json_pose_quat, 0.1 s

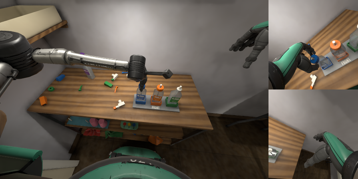R 477 -351 356, 0 0 -100, 98 -18 0, 96, tips 15 -12 123, 21 106 124, 4 106 125, -13 107 122, -28 104 102. L 451 5 174, 0 -1 -100, -100 6 0, 40, tips 15 -19 124, 23 -74 125, 6 -74 125, -10 -40 66, -22 -39 59. Base. Camera 127 9 544, 62 8 -78, 11 -99 -1
{"right": {"position": [0.477, -0.351, 0.356], "rotation": [0.002, 0.767, 0.642, -0.001], "gripper": 0.096, "thumb": [0.015, -0.012, 0.123], "index": [0.021, 0.106, 0.124], "middle": [0.004, 0.106, 0.125], "ring": [-0.013, 0.107, 0.122], "little": [-0.028, 0.104, 0.102]}, "left": {"position": [0.451, 0.005, 0.174], "rotation": [0.004, 0.686, -0.728, 0.001], "gripper": 0.040, "thumb": [0.015, -0.019, 0.124], "index": [0.023, -0.074, 0.125], "middle": [0.006, -0.074, 0.125], "ring": [-0.010, -0.040, 0.066], "little": [-0.022, -0.039, 0.059]}, "base": [0.000, 0.000, 0.000]}

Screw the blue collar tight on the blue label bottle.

{"right": {"position": [0.477, -0.352, 0.355]}, "left": {"position": [0.451, 0.005, 0.173], "rotation": [0.001, 0.825, -0.565, -0.002], "gripper": 0.036, "thumb": [0.015, -0.023, 0.124], "index": [0.023, -0.072, 0.125], "middle": [0.006, -0.071, 0.125], "little": [-0.021, -0.039, 0.059]}}
